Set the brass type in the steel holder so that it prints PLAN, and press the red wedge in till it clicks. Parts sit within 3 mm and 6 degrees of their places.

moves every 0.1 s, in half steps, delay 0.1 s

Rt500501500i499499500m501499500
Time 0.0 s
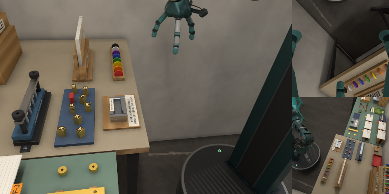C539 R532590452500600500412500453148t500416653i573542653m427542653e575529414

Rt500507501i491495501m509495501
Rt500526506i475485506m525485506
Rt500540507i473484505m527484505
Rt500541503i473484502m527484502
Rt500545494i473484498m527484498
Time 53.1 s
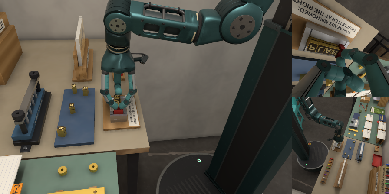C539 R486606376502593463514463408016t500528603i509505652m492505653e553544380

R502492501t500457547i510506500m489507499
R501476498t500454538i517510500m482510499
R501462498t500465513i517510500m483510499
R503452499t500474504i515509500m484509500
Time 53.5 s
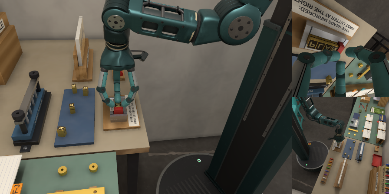C539 R486602376503593463513463408031t500481650i523513652m477513652e554544380

R502446501t500478502i514508501m486508501
R500444500t500485501i510506500m490506501
R497446501t500490501
R497456501
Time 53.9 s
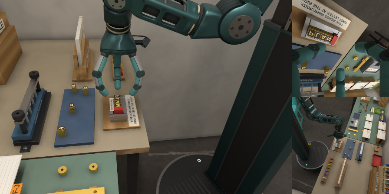C539 R487591376502593463513464408065t500460652i536521653m464521653e553544380

R500468500
hold
R502494501
R500500500
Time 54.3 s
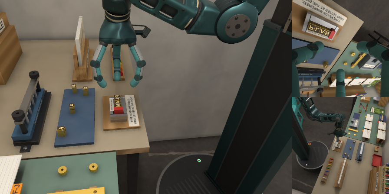C539 R487586376502593463513463408070t500457653i537521652m463521653e551544380

hold
hold
hold
hold
hold
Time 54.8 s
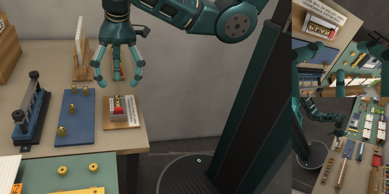C539 R487586376503593463513463408070t500457653i537521652m463521653e551544380

hold
hold
hold
hold
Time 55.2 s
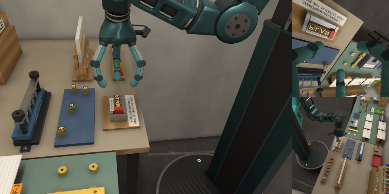C539 R487586376503593463513463408070t500457653i537521652m463521653e551544380

hold
hold
hold
hold
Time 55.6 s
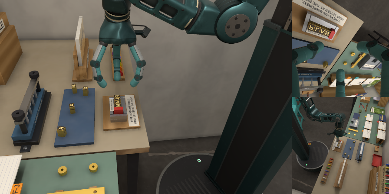C539 R487586376502593463513463408070t500457653i537521652m463521653e551544380

done
